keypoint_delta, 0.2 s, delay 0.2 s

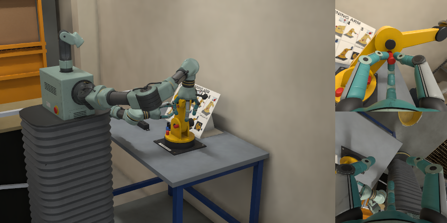R 91 719 1962, -5 100 7, -84 0 -54, 79, tips 0 -48 146, 41 23 146, -41 24 146. L 35 793 2290, 91 -11 39, 13 -84 -53, 14, tips 0 14 145, 12 -7 145, -14 -8 146. Base. Camera 1059, 0 34 94, 100 -1 0

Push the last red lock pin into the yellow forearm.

R500500500504500502496500497t500500500i500501500m500500500 L515500510499512507502489492t500485492i480510487m520513487 B500500500
